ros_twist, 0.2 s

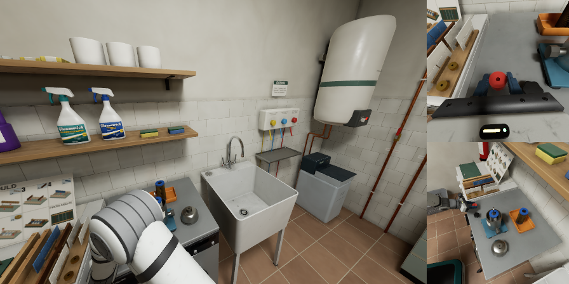R 551 460 55, 77 30 -57, 36 -93 0, 39. Camera 14 127 721, 91 -23 -33, -25 -97 0

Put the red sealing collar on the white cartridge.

twist: {linear: {x: 0.082, y: -0.115, z: 0.177}, angular: {x: 0.00, y: 0.00, z: -0.22}}
gripper: {position: 0.001}
